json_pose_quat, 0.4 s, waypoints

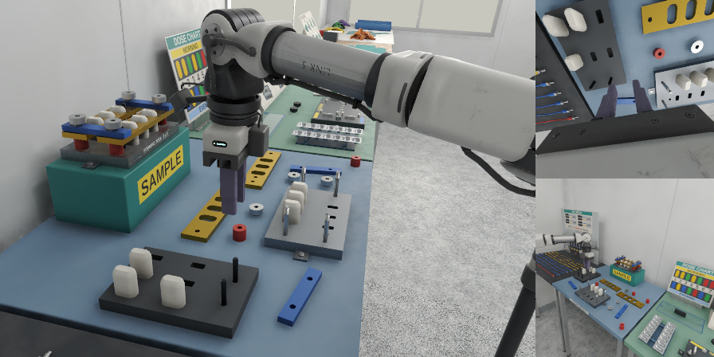R 722 150 129, 0 -1 -100, -8 -100 1, 28. Base. Camera 596 683 429, 13 -89 -44, -99 -16 4
{"arm": {"position": [0.722, 0.150, 0.129], "rotation": [0.003, 0.999, -0.039, 0.001], "gripper": 0.028}, "base": [0.000, 0.000, 0.000]}

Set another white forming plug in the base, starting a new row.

{"arm": {"position": [0.774, 0.247, 0.115], "rotation": [0.001, 0.999, -0.039, 0.002]}}
